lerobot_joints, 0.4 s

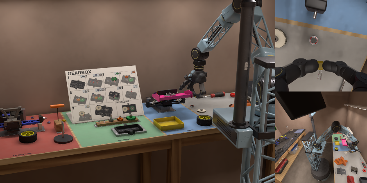R joints 4 38 19 104 -19 37 8, 729 126 937, 8 2 -100, 95 30 8, 7, tips 0 -17 158, 30 126 156, 0 13 160, -30 125 157. Torso joints 521. Base. Camera -1637 955 1720, 94 -18 -29, -19 -98 0
{"j1.pos": 3.7, "j2.pos": 37.5, "j3.pos": 18.9, "j4.pos": 104.0, "j5.pos": -19.0, "j6.pos": 36.8, "j7.pos": 8.4, "grip.pos": 4, "thumb_x.pos": 0.0, "thumb_y.pos": -17.4, "thumb_z.pos": 157.5, "index_x.pos": 30.3, "index_y.pos": 125.8, "index_z.pos": 155.6, "middle_x.pos": 0.0, "middle_y.pos": 12.7, "middle_z.pos": 159.7, "ring_x.pos": -30.3, "ring_y.pos": 125.0, "ring_z.pos": 156.6, "t1.pos": 520.8, "forward.pos": 0.0, "left.pos": 0.0, "turn_left.pos": 0.0}

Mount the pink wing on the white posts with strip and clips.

{"j1.pos": 6.6, "j2.pos": 24.7, "j3.pos": 28.4, "j4.pos": 115.3, "j5.pos": -28.0, "j6.pos": 27.3, "j7.pos": 21.5, "grip.pos": 0, "thumb_x.pos": 0.0, "thumb_y.pos": -14.5, "thumb_z.pos": 156.1, "index_x.pos": 30.3, "index_y.pos": 125.9, "index_z.pos": 155.5, "middle_x.pos": 0.0, "middle_y.pos": 8.8, "middle_z.pos": 157.9, "ring_x.pos": -30.3, "ring_y.pos": 125.1, "ring_z.pos": 156.5, "t1.pos": 520.5, "forward.pos": 0.0, "left.pos": 0.0, "turn_left.pos": 0.0}
